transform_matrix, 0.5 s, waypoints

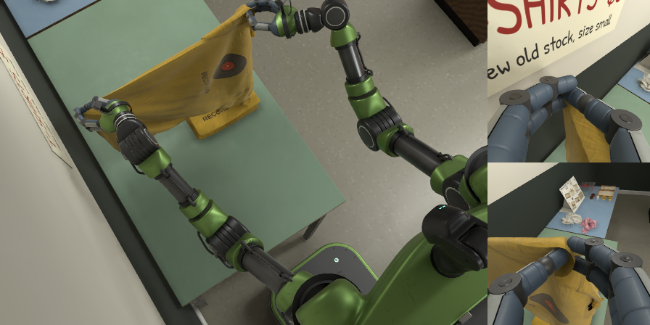R 823 -141 1443, 88 32 -34, 34 -94 0, 0, tips 0 -9 145, 12 7 147, -12 7 148. L 865 397 1403, 73 57 -37, 61 -79 0, 0, tips 0 3 144, 12 -1 145, -12 -6 147. Base. Camera 155 356 2715, 24 -16 -96, -59 -81 -1
right matrix: 0.316 0.345 0.884 0.823 0.118 -0.939 0.324 -0.141 0.941 0.002 -0.338 1.443; gripper: 0.000; thumb: 0.000 -0.009 0.145; index: 0.012 0.007 0.147; middle: -0.012 0.007 0.148
left matrix: 0.293 0.613 0.734 0.865 0.227 -0.790 0.569 0.397 0.929 0.000 -0.370 1.403; gripper: 0.000; thumb: 0.000 0.003 0.144; index: 0.012 -0.001 0.145; middle: -0.012 -0.006 0.147
base: 0.000 0.000 0.000

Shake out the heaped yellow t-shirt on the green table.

right matrix: 0.408 0.344 0.845 0.787 0.154 -0.939 0.308 -0.139 0.900 0.004 -0.436 1.388; thumb: 0.000 0.016 0.131; index: 0.012 -0.013 0.136; middle: -0.012 -0.014 0.137
left matrix: 0.355 0.626 0.695 0.833 0.285 -0.780 0.557 0.400 0.890 0.001 -0.455 1.348; thumb: 0.000 -0.018 0.132; index: 0.012 0.013 0.137; middle: -0.012 0.013 0.137
